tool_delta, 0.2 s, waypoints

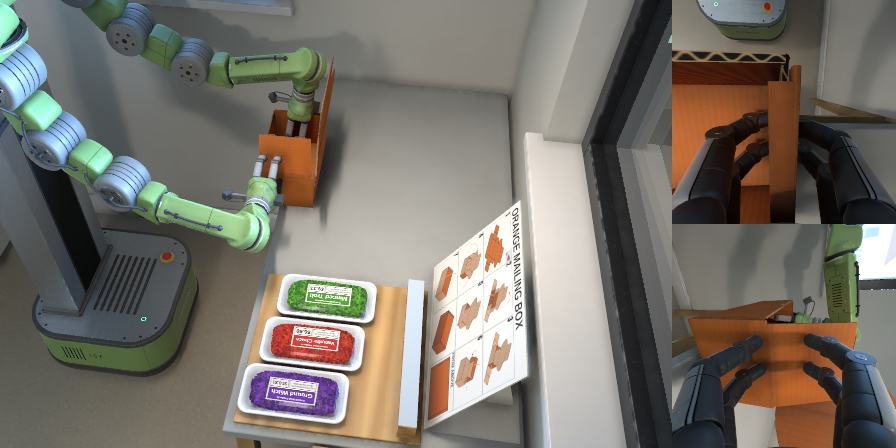R -143 1194 1224, 14 21 97, 2 -98 20, 45, tips 18 -30 146, 18 30 147, -18 31 146, -18 -30 146. L -96 1306 1486, -15 99 6, 13 -4 99, 3, tips 18 4 145, 18 -15 144, -18 -14 143, -18 5 145. Base. Camera 2104, 1 75 66, 100 -1 0

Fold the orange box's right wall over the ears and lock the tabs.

R499499504500500501500t500500500i500499500m500501500r500498501 L504499513500506500497t500479487i500531483m500528485r500469478 B500500500
